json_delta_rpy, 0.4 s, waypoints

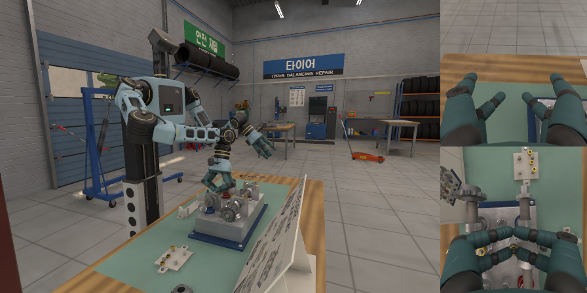R 470 -236 147, -2 -34 -94, -100 5 0, 0, tips 19 -7 108, 19 7 108, -19 10 109, -19 -10 109. L 592 114 246, 70 3 -71, 2 -100 -2, 112, tips 19 66 131, 19 -66 131, -19 -22 132, -19 23 131. Base. Camera 806 -949 463, -40 90 -17, 91 41 -1

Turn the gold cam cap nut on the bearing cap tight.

{"right": {"position": {"x": -19.3, "y": 13.0, "z": -1.7}, "rotation": {"roll": 0.0, "pitch": -0.2, "yaw": -60.3}, "thumb": {"thumb_x": 0.0, "thumb_y": 0.4, "thumb_z": -1.1}, "index": {"index_x": 0.0, "index_y": 0.0, "index_z": -0.9}, "middle": {"middle_x": 0.0, "middle_y": -3.1, "middle_z": -1.9}, "ring": {"ring_x": 0.0, "ring_y": 2.1, "ring_z": -2.0}}, "left": {"position": {"x": 0.5, "y": 0.2, "z": -0.5}, "thumb": {"thumb_x": -0.1, "thumb_y": -0.3, "thumb_z": -0.7}, "index": {"index_x": 0.0, "index_y": 0.1, "index_z": 0.1}, "middle": {"middle_x": 0.0, "middle_y": -0.2, "middle_z": 0.0}, "ring": {"ring_x": 0.0, "ring_y": 0.1, "ring_z": -0.1}}}
